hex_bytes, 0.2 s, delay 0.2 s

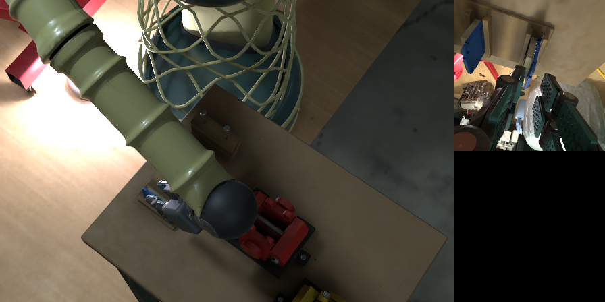R -113 1113 393, -47 81 35, -60 0 -80, 22. Camera 1226, -1 92 40, 100 1 0

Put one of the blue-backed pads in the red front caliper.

7C8800883800800800CDF
